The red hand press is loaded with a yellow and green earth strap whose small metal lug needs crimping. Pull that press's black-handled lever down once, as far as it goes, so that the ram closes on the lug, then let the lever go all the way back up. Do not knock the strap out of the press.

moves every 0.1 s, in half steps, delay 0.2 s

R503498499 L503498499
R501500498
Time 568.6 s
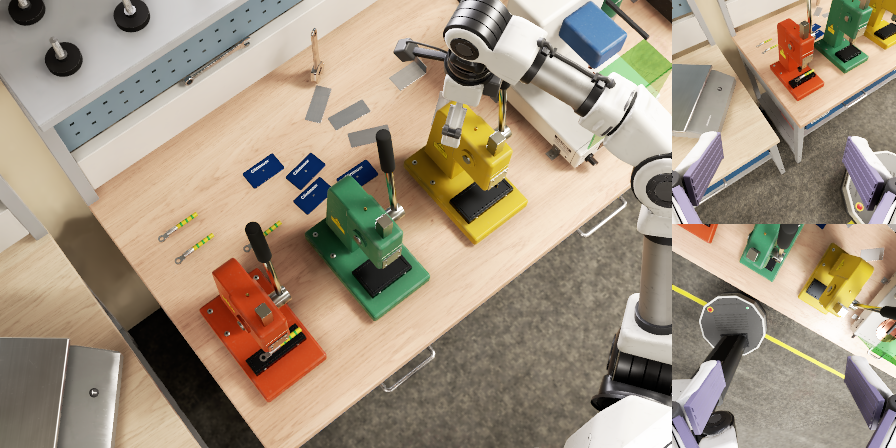C568 R539804416500600500533500594096e603774377 L456837251489558581599510506096e531782177

R491508496502500501500
R473520493505500504500
R451534488507498505500
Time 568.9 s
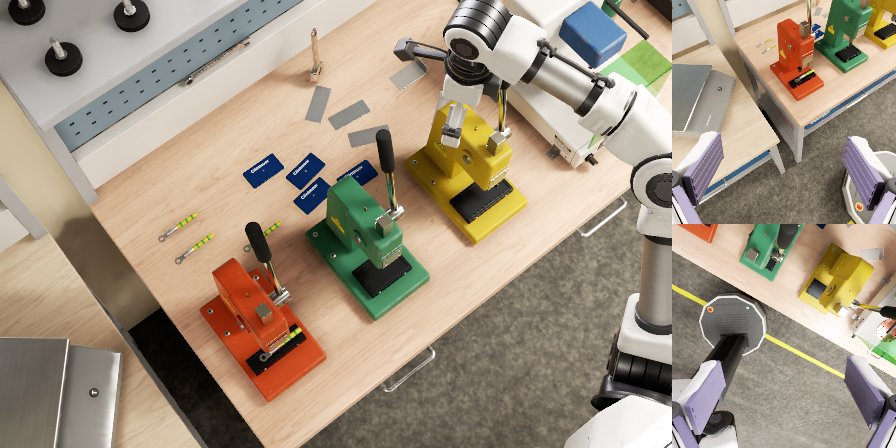C568 R538804416500600500533500594096e603774376 L456837251489558581599510506096e531782177

R429550484510498508500
R411568479511496509500
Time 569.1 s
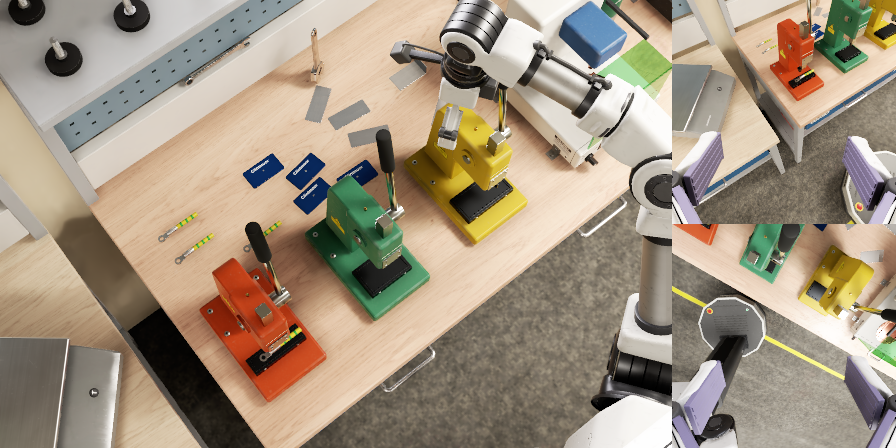C568 R536806415499600501533499594096e602773376 L456837251489558581599510506096e531782177

R397584471512496512500
R388602462514496514500
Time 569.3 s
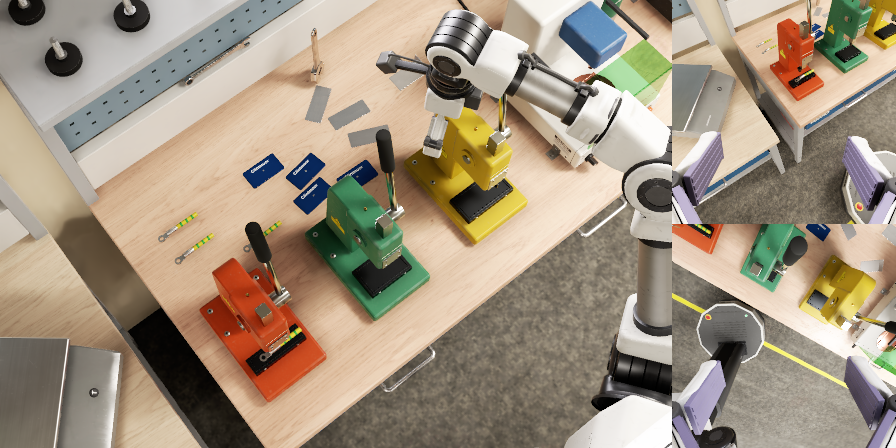C568 R530810414498600504532497595096e599773375 L456837251489558581599510506096e531782177

R384620452512496518500
R385636444511496522500
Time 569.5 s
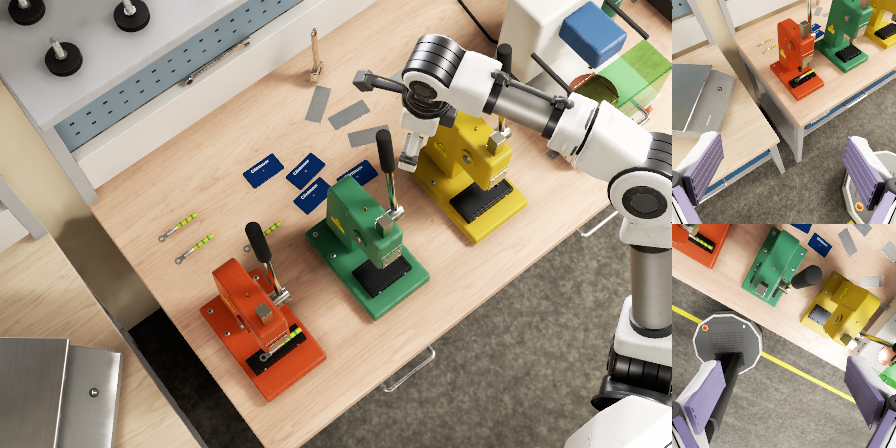C568 R520818411495600508531494595096e594773372 L456837251489558581599510506096e531782177

R392648436508498523500
R403658430507498525500
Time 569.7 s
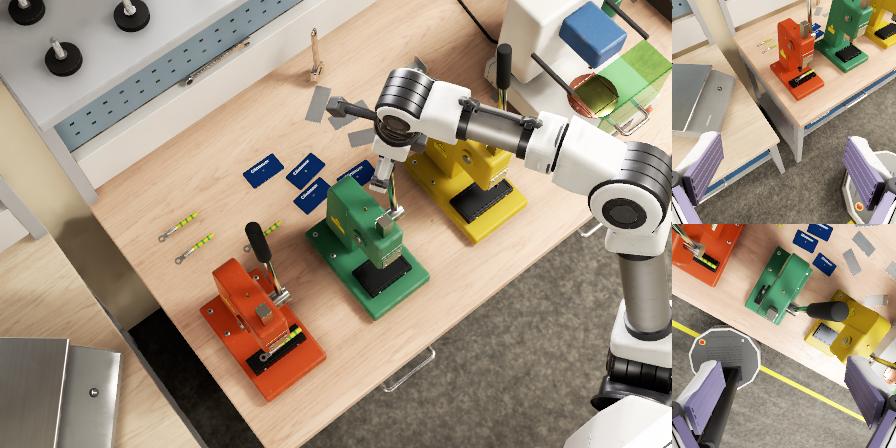C568 R509829407490599512531491595096e587773369 L455837251489558581599510506096e531782177

R421666424505498524500
R440668421503500525500
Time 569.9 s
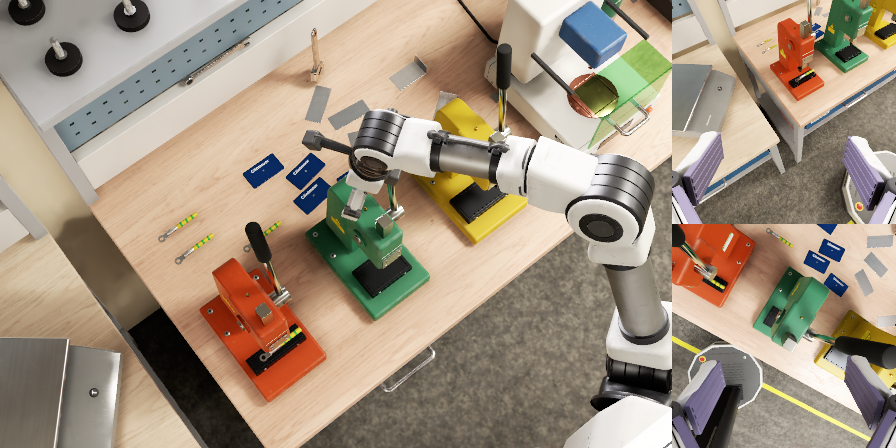C568 R498843401484598515530490595096e580774365 L455837250489558581599510506096e531782177

R459664420502502527500
R479658424500504526500
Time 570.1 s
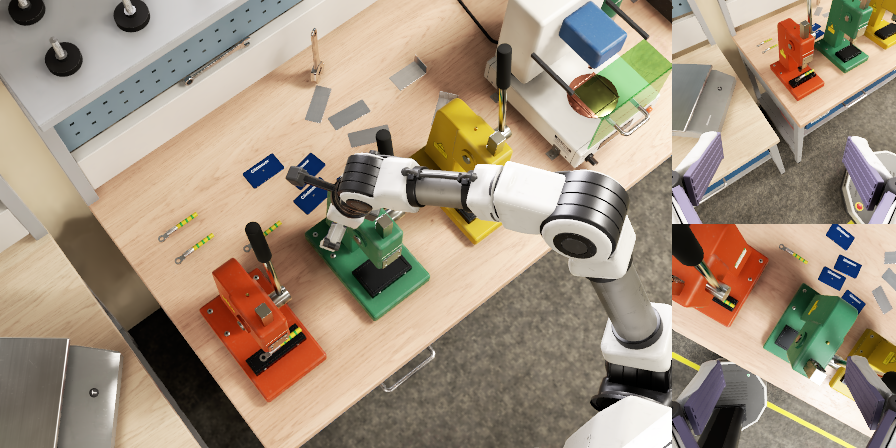C568 R490858394477596517531490595096e572776360 L455837250489558581599510506096e532782177

R499648428501504524500
R514632434500504522500
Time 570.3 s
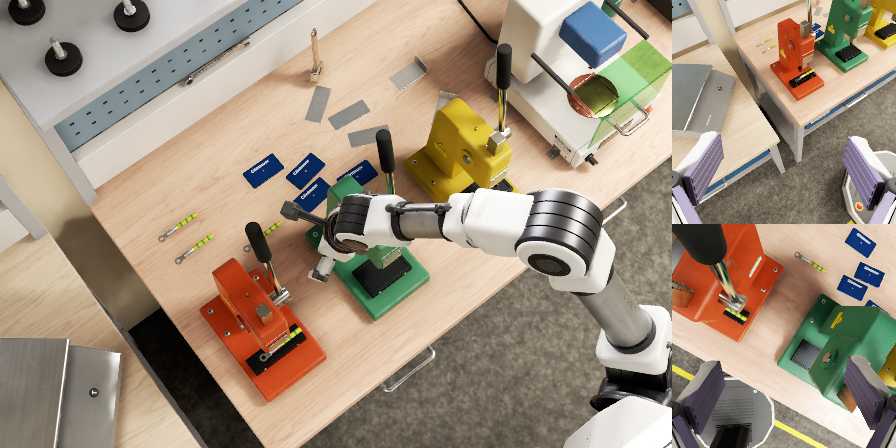C568 R485874387470594518532492594096e564779355 L455837250489558581599510506096e532782177

R526616442500504522500
R536598450499504519500
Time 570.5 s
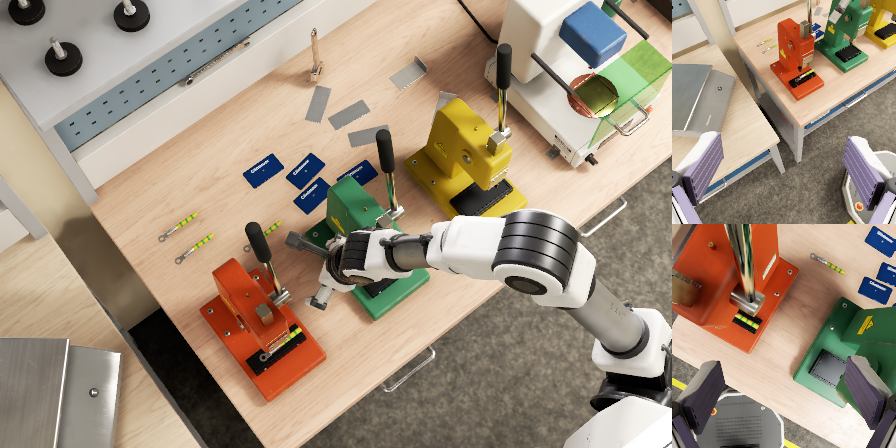C568 R484889380464591519534494594096e557783350 L455837250489558581599510506096e532782177

R542582461499504517500
R542566467500502515500
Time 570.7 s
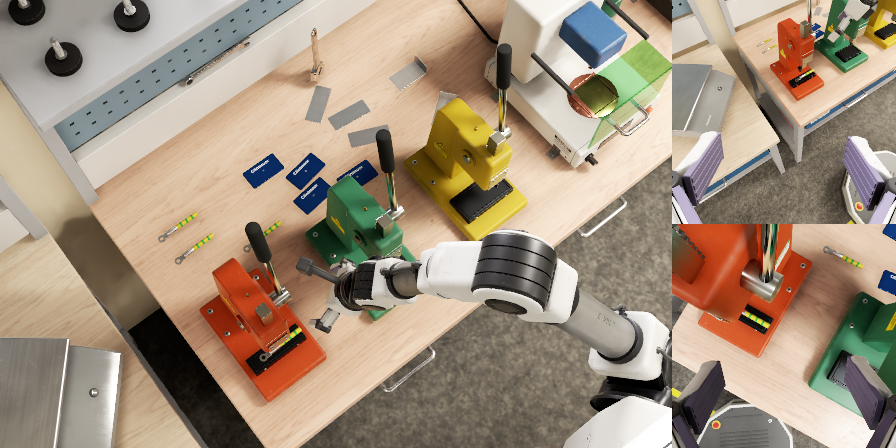C568 R486900373458588520536496593096e550787345 L455837250489558581599510506096e532782177

R537550472501502513500
R533536479501502509500
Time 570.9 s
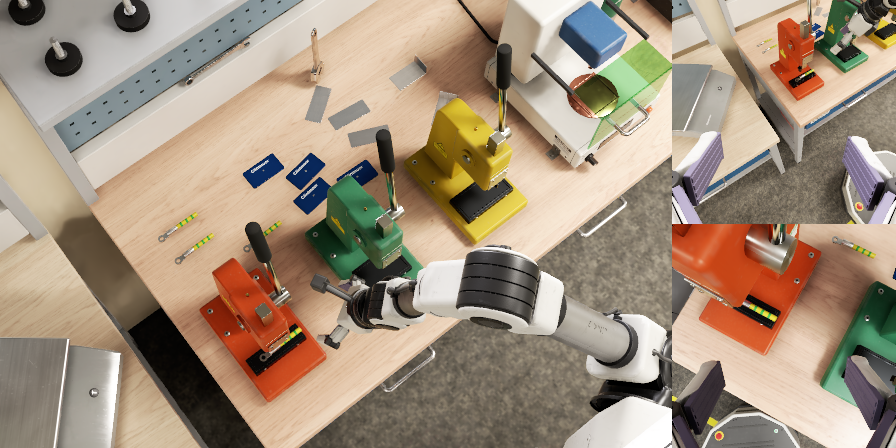C568 R489908369453586521537498593096e546791342 L455837250489558581599510506096e532782177

R526524485500502506500
R516514492
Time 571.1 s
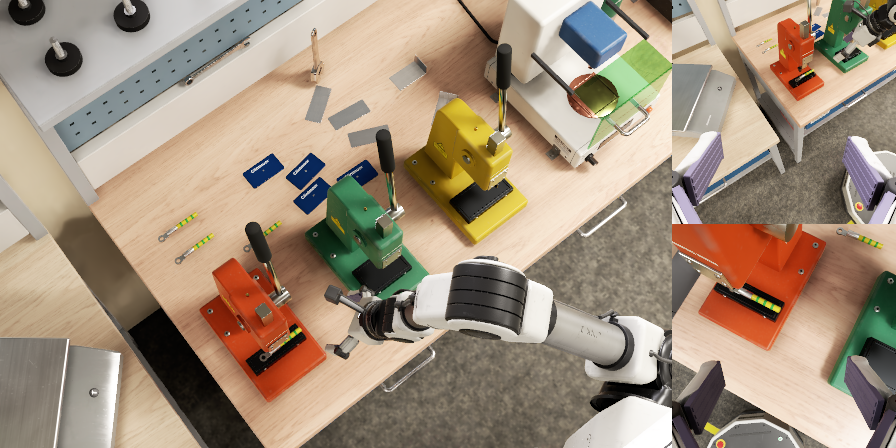C568 R493914367449584522538499592096e542794339 L455837250489558581599510506096e532782177

hold
hold
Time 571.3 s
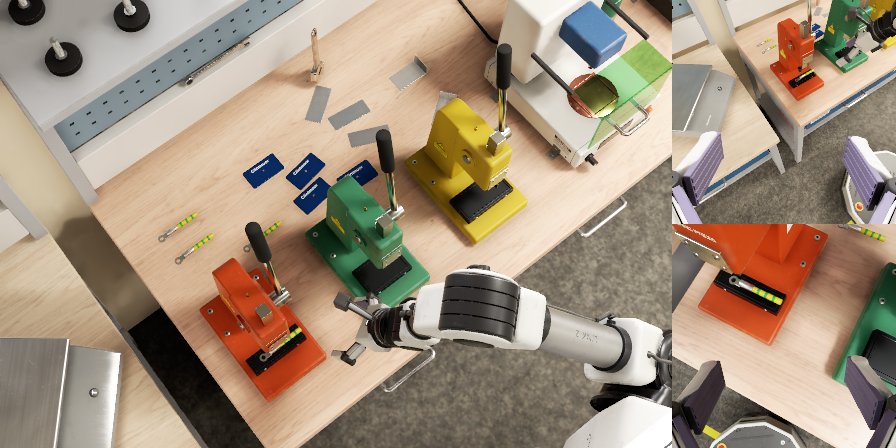C568 R495916365448582522539500592096e540796337 L455837250489558581599510506096e532782177

hold
hold
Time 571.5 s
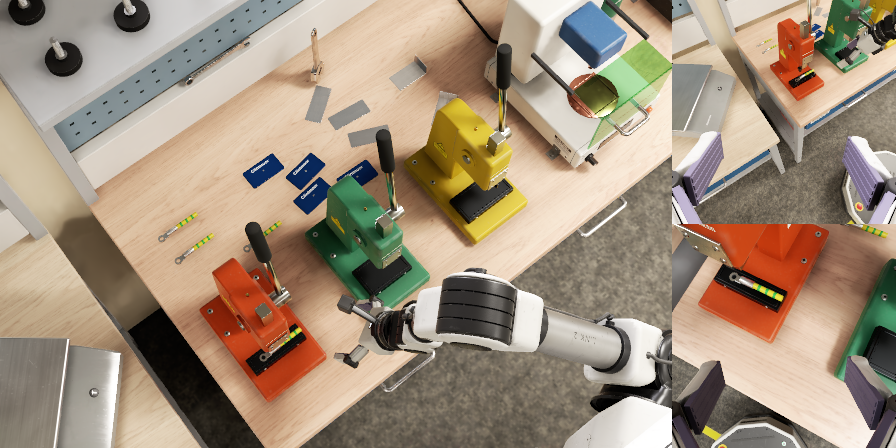C568 R496917364447582522539500592096e540797337 L455837250489558581599510506096e532782177

hold
R506496502
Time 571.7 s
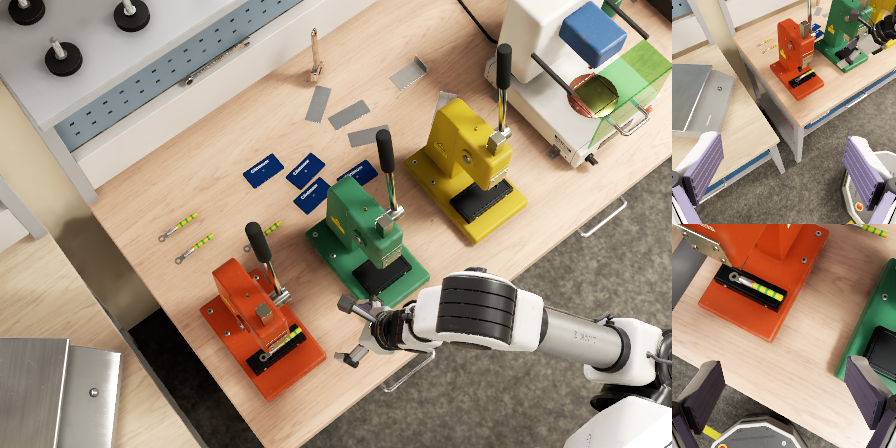C568 R496917364448582522539500592096e540797337 L455837250489558581599510506096e532782177

hold
hold
hold
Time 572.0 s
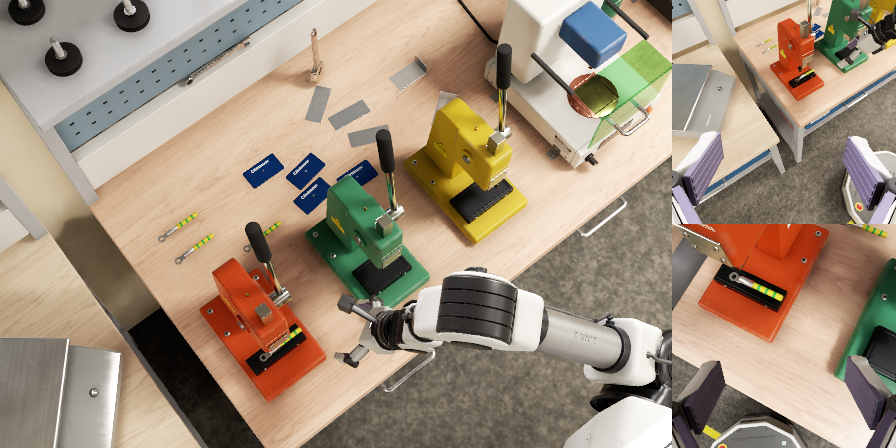C568 R496917364448582522539500592096e540797337 L455837250489558581599510506096e532782177

hold
R492510508504500506460
R482522517506498511460
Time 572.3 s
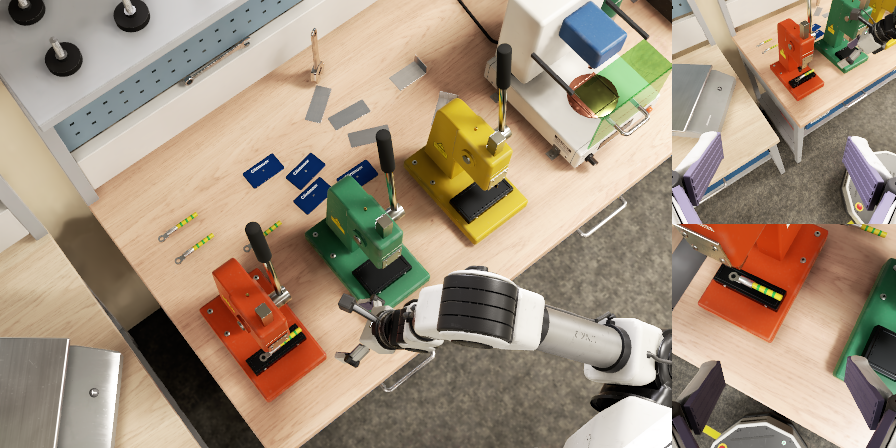C568 R496917365447582522539500592096e540796337 L455837250489558581599510506096e532782177

R470540526508498518460
R461548536510498524460
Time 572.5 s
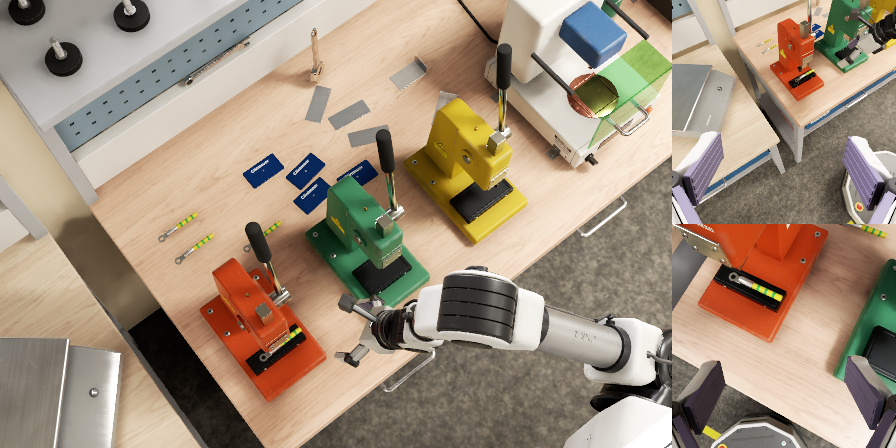C568 R496917365447581523539500592092e540797338 L456837250489558581599510506096e532782177

R455556540511500526460
R453558539510500524460
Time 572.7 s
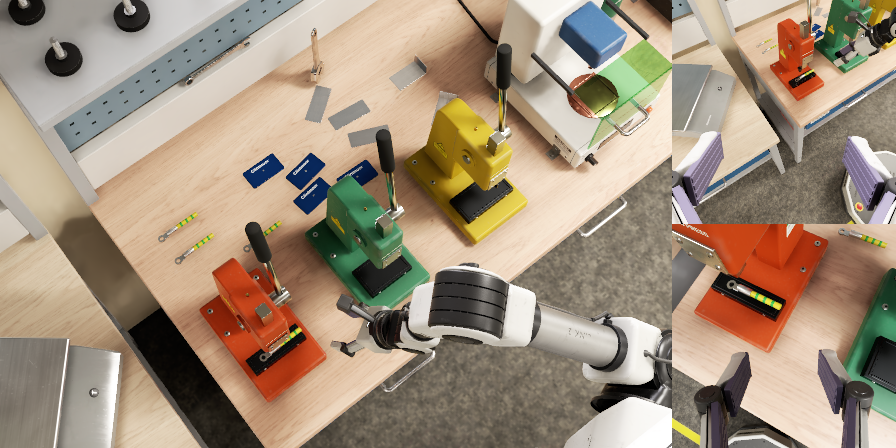C568 R493920367442578524538500592051e537801342 L456837250489558581599510506096e531782177

R454558533508500518500
R455558529507500514500
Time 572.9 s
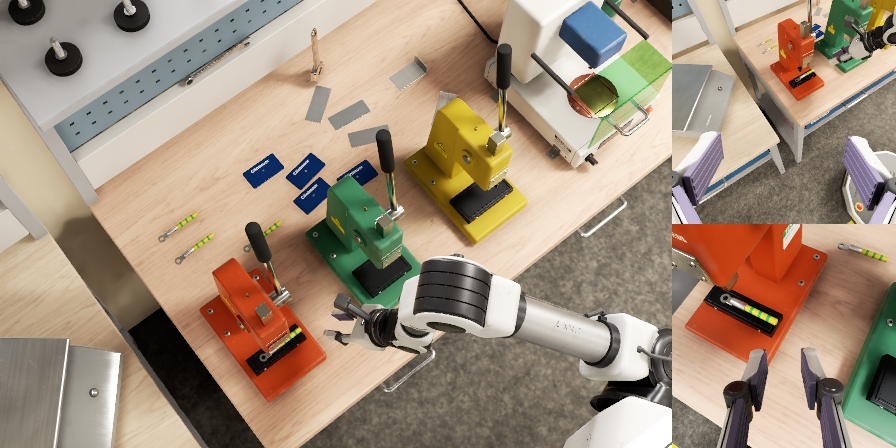C568 R488926371436572526538500593016e532809347 L455837250489558581599510506096e531782177

R460554524
R465548518502500505500
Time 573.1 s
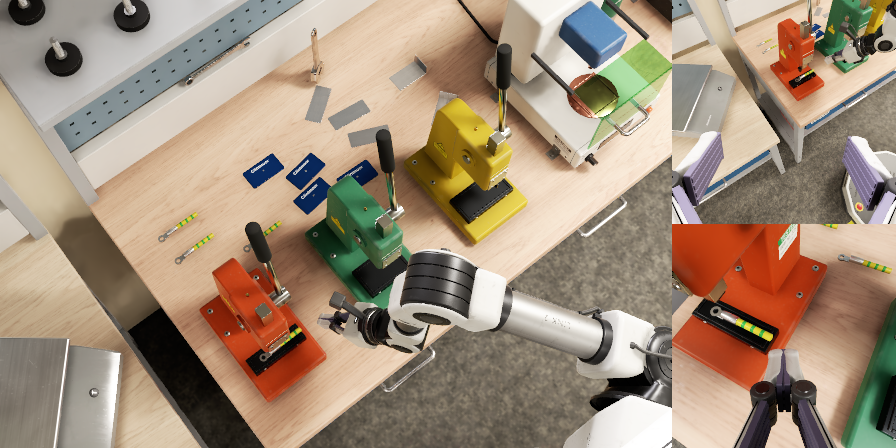C568 R483932374432568528538500593000e529817352 L455837250489558581599510506096e532782177

R469534511
R477522503
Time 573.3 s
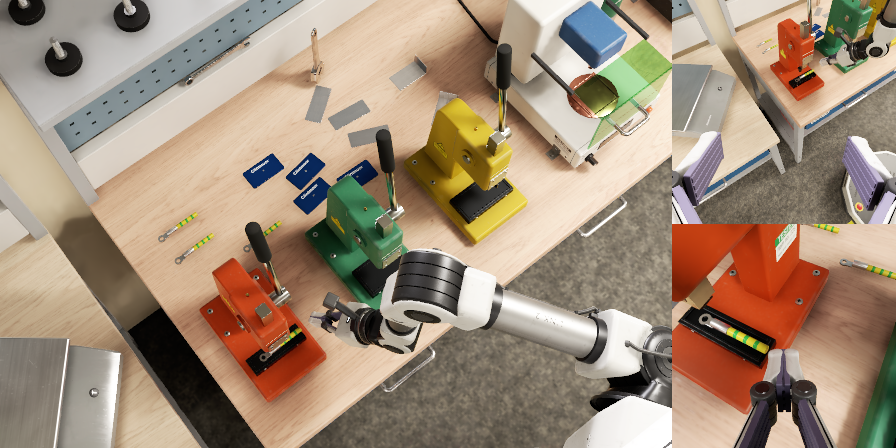C568 R479937376430565529538499593000e526824355 L455837250489558581599510506096e532782177

R480512496
R483504489
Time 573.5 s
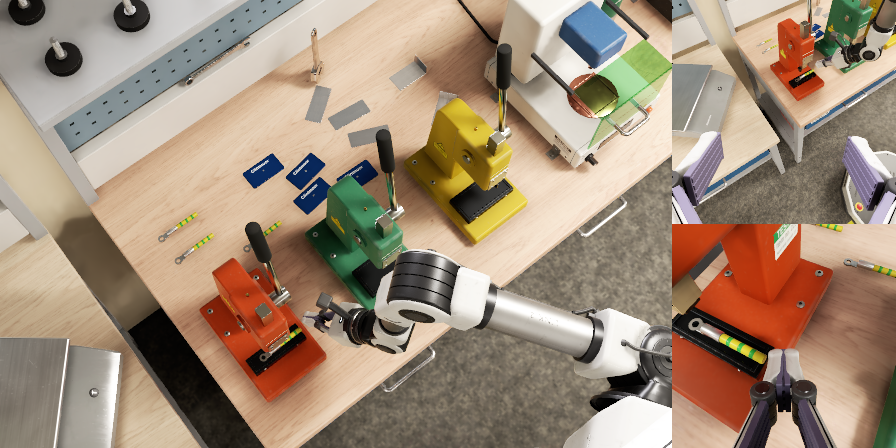C568 R476941377429564529538500593000e525828356 L455837250489558581599510506096e532782177

R484500487
R488496488
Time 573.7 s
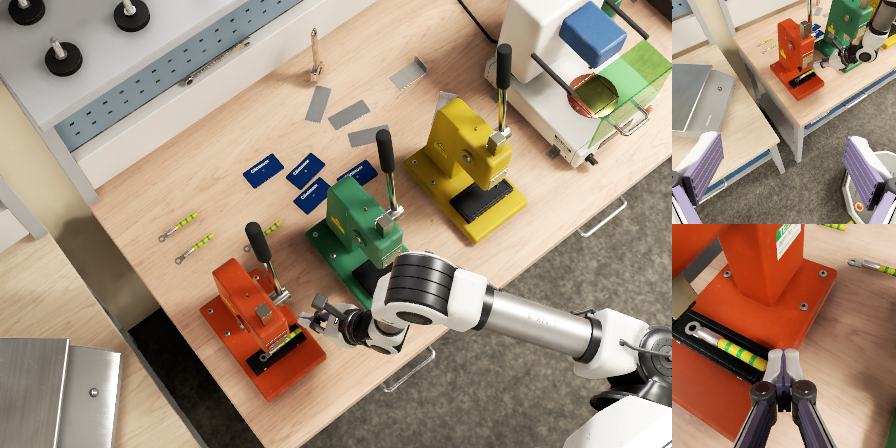C568 R474943377429564529538500593000e524830356 L455837250489558581599510506096e532782177

R499490491
R515480495
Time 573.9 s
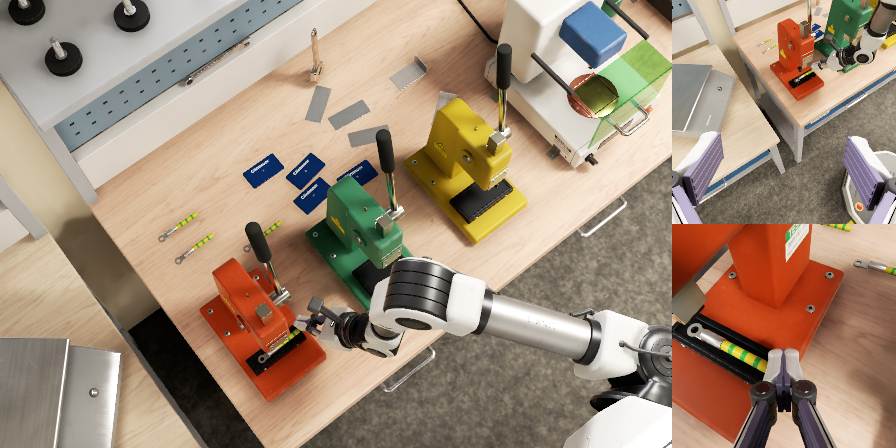C568 R472943376429564529538500593000e524830353 L455837250489558581599510506096e532782177

R536464496
R550452495
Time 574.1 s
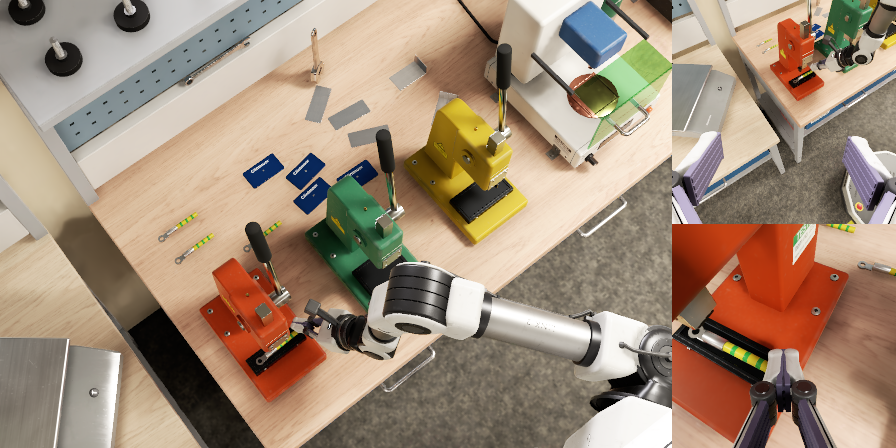C568 R471942375429564529538500593000e524830352 L455837250489558581599510506096e532782177

R553450492
R546456493
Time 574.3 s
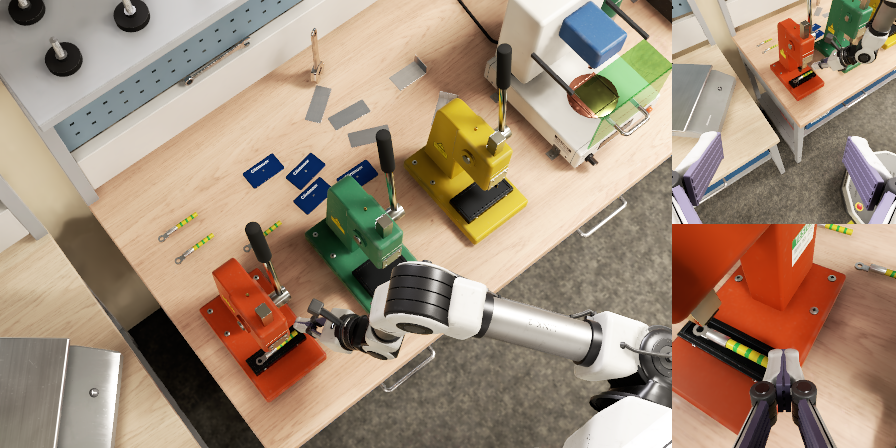C568 R473940374429564529538500593000e524827352 L455837250489558581599510506096e532782177

R528472496
hold
